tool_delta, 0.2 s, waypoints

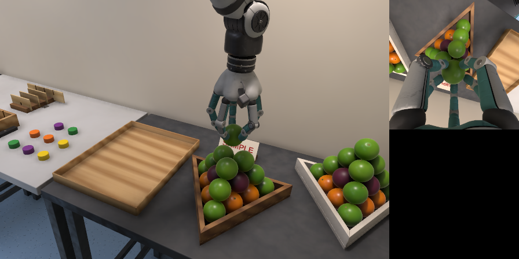R 104 337 605, 0 100 1, -55 -1 83, 44, tips 0 -32 146, 29 -9 146, 17 23 146, -18 24 146, -30 -10 146. Base. Camera 1404, 2 49 87, 100 -4 0

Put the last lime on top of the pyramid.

R498497503500500500485t500511496i486504494m492488494r507486493l516505493 B500500500
